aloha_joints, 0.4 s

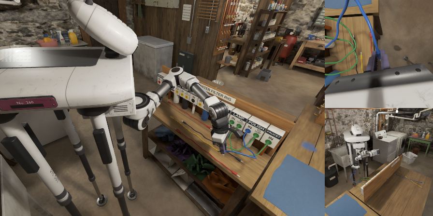R joints -48 106 81 128 86 71 -36, 647 -168 1035, 27 -24 -93, -73 -69 -4, 11. Torso joints 668. Base. Camera 243 -577 1625, 17 79 -59, 98 -18 4
[-0.843, 1.846, 1.416, 2.237, 1.502, 1.241, -0.632, 0.10, 0.668, 0.000, 0.000, 0.000]

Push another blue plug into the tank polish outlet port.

[-0.901, 1.795, 1.402, 2.017, 1.289, 1.464, 0.214, 0.00, 0.668, 0.000, 0.000, 0.000]
